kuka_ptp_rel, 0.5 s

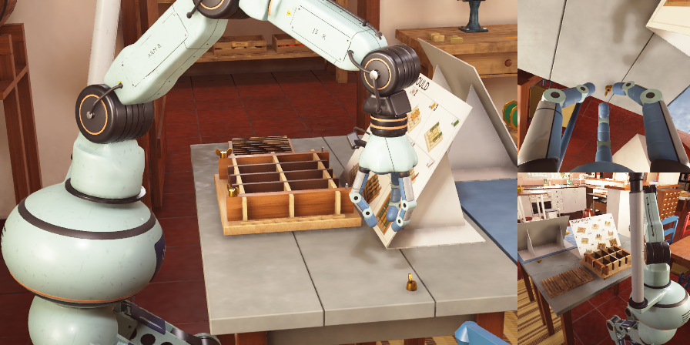R joints 43 34 73 9 66 -42, 428 -391 114, 0 1 -100, 100 -6 0, 31, tips 0 -23 146, 20 12 146, -20 12 147. Torso joints 159. Base. Camera 103 -1649 622, 9 95 -31, 99 -10 -3

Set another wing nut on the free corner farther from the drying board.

PTP_REL {A1 -0.13, A2 9.66, A3 -11.07, A4 -0.12, A5 1.37, A6 0.37}
